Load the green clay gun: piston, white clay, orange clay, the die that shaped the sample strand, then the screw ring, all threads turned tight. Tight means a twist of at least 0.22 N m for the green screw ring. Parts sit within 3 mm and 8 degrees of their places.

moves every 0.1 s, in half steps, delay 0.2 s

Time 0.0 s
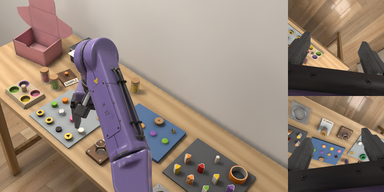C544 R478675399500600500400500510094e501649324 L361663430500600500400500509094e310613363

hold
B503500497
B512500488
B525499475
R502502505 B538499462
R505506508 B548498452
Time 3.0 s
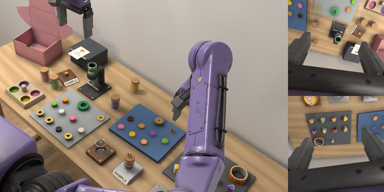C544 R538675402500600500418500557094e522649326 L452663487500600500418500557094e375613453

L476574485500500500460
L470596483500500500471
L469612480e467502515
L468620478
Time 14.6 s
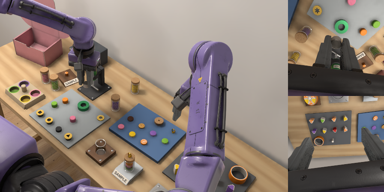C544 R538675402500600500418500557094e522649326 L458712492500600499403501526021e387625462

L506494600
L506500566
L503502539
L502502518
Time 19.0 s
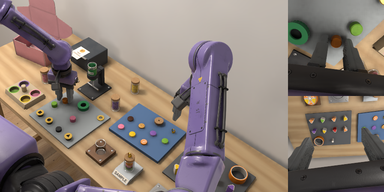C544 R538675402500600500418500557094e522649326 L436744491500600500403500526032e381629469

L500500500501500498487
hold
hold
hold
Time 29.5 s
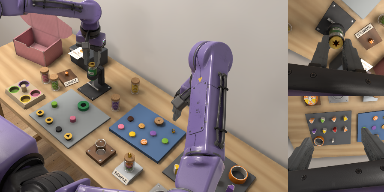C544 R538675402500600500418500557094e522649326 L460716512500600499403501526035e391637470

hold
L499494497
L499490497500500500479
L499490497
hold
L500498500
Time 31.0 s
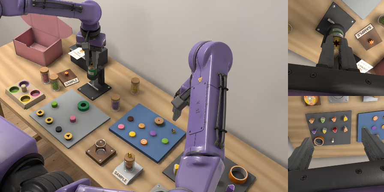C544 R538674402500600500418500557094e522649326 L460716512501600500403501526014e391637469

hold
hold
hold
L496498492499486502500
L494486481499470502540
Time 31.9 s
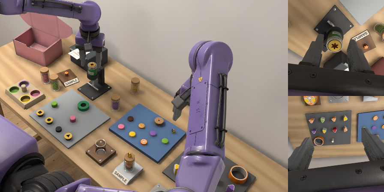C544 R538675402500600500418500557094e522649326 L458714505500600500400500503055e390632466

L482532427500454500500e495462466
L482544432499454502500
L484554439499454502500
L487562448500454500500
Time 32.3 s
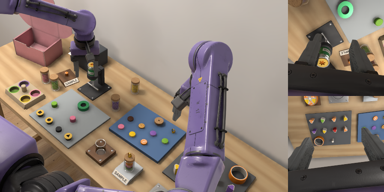C544 R538675402500600500418500557094e522649326 L456718494500600500402500480055e390625460

L489570460500454500500
L492574469500454500500
L494568481500456500500
L496558488500458500500
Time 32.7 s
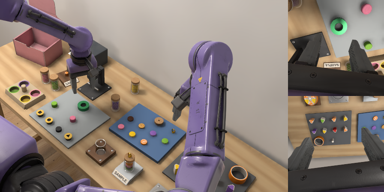C544 R538675402500600500418500557094e522649326 L454729487499600500411499455055e394625455

L498540495500470500500
L498524499
L500510500
hold
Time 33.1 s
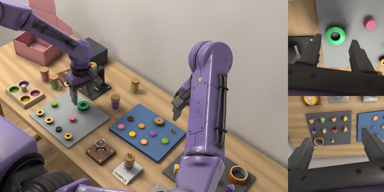C544 R538675402500600500418500557094e522649326 L453737485499600500422499438055e398627454

hold
hold
L500516500501500498500
L502532501
L503542499
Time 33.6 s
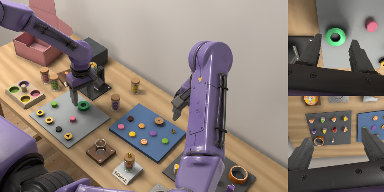C544 R538675402500600500418500557094e522649326 L453738485499600500422500438055e399628454

L502538501
L500528500
L500518500
L500510500
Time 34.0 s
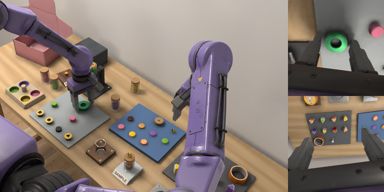C544 R538675402500600500418500557094e522649326 L454744485500600500422500438055e401631455

hold
hold
L500500500501500498481
hold
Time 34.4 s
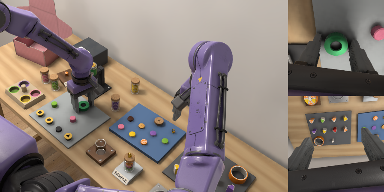C544 R538675402500600500418500557094e522649326 L454746485500600500422500438055e402632456

hold
hold
L498500499500500500492
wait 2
L500500500
hold
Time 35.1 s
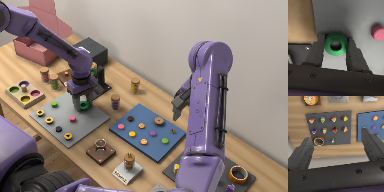C544 R538675402500600500418500557094e522649326 L454746485501600500422501438042e401632456

hold
L500484500499500502500
L499468502497498501500
L501444503497486501500e479474492
L501428504499472502500e478466485
L501416509500460500500e479462477
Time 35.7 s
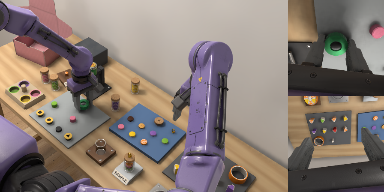C544 R538675402500600500418500557094e522649326 L454740485500600499424500435042e400630455

L502412513500454500500
L503412520500454500500
L506412525499454502500
L508416535499454502500
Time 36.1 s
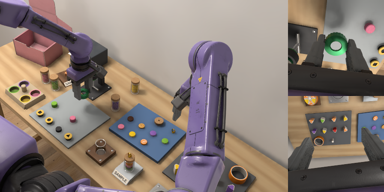C544 R538675402500600500418500557094e522649326 L454726488500600500443500418042e396623451

L510422542500454500500
L514430554500454500500
L515440565500456500500
L517458575500454500500
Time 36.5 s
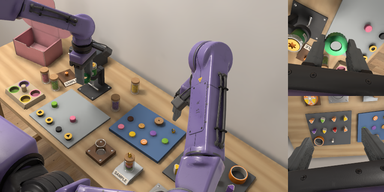C544 R538675402500600500418500557094e522649326 L456714494500600499464499407042e396621449

L517476581500454500500
L517494575500454500500
L514504561502458501500
L511508540502470501500
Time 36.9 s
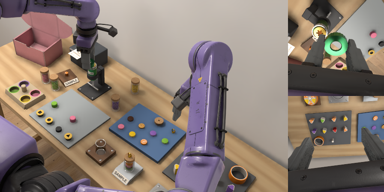C544 R538675402500600500418500557094e522649326 L459708508500600499493499400042e399628454

L506508524
hold
hold
hold
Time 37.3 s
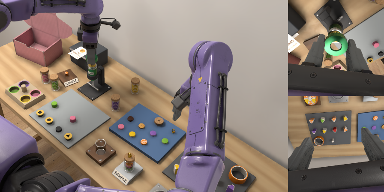C544 R538675402500600500418500557094e522649326 L460710512499600499503499400042e401633457

hold
L498514499
L498528499
L498538499
L500536500
L500526500
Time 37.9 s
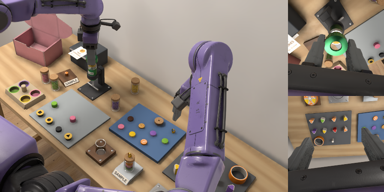C544 R538675402500600500418500557094e522649326 L460713512500600499503499400042e402634457

L501518498
hold
hold
hold
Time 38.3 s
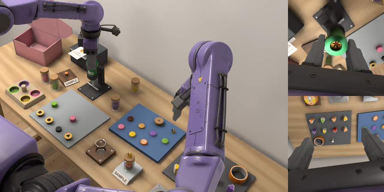C544 R538675402500600500418500557094e522649326 L460717512500600500503500400042e402635457

L500502500500546500500
L500502500500592500500
L498502499500632500500e472500530
L500502500501644498500
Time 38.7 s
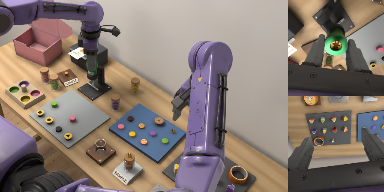C544 R538675402500600500418500557094e522649326 L460717512500600500492500400042e402635458

L500502500499646497500
L500502500498646499500
L500502500498646499500
L500502500498646499500
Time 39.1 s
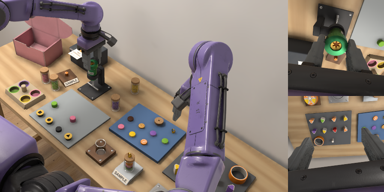C544 R538675402500600500418500557094e522649326 L460717512500600500416500446042e397635464

L500502500499646497500
L500502500498646499500
L500502500499646497500e471518534
L500502500499644497500
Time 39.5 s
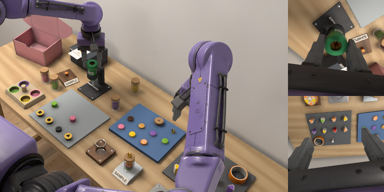C544 R538675402500600500418500557094e522649326 L460717512500600500401500516042e393637468

L500502500499644497500
L500500500498646499500
L500500500498646499500
L500500500498646499500e479528528
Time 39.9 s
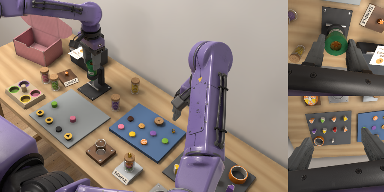C544 R538675402500600500418500557094e522649326 L460717512500600500446500584042e389640473

L500500500498646499500
L500500500498646499500
L500500500498646499500
L500500500498644499500e484532522
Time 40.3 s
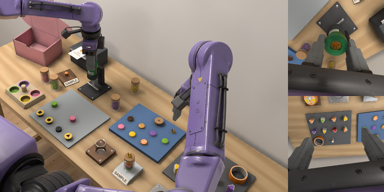C544 R538675402500600500418500557094e522649326 L460717512500600500536500593042e386644477

L500500500498646499500
L500500500498646499500
L500500500498646499500
L500500500500644500500e490534516
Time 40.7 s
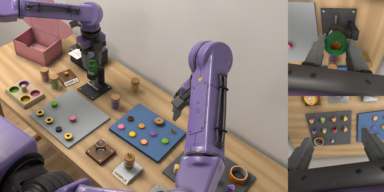C544 R538675402500600500418500557094e522649326 L460717512500600500589500545042e383649480

L500500500500644500500
L500500500500646500500
L500500500500646500500
L500500500500646500500e492534510
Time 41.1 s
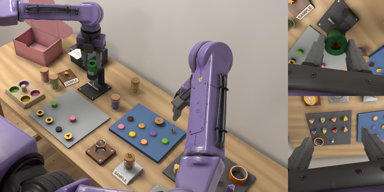C544 R538675402500600500418500557094e522649326 L460717512500600500593500464042e382654482

L500500500500646500500
L500500500500638500500
L500498500500598500500
L500498500500554500500
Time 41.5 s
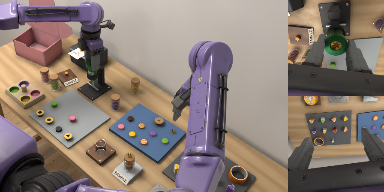C544 R538675402500600500418500557094e522649326 L460717512499600500535500406042e381659484

hold
hold
hold
hold
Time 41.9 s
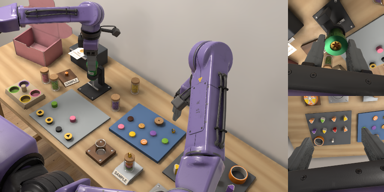C544 R538675402500600500418500557094e522649326 L460717512499600500503500400042e381661484

L500498500500500500510
L500498500500500500509
L498500499
hold
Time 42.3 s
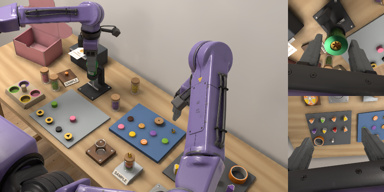C544 R538675402500600500418500557094e522649326 L460717512500600500503500400051e381660484

L498502499500474500500
L500500500500430500500
L500500500500388500500e502480494
L500498500500364500500
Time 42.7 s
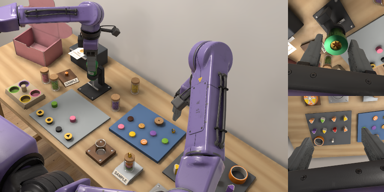C544 R538675402500600500418500557094e522649326 L460717512500600500523500403051e381660484

L500500500500356500500
L500498500500354500500e505472491
L500500500500354500500
L500500500500354500500
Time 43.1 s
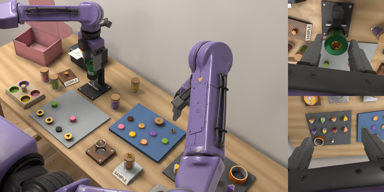C544 R538675402500600500418500557094e522649326 L460717512500600499587500451051e382655483

L500500500500354500500
L500498500499354502500e510472484
L501498498499356502500
L500498500499356502500
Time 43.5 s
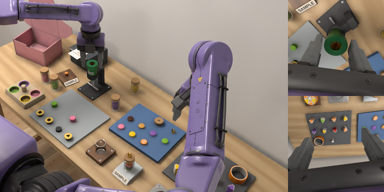C544 R538675402500600500418500557094e522649326 L460717512500600499595500532051e383650480

L500500500500356500500
L498500499500354500500e514474484
L498500499500354500500
L498500499499354502500
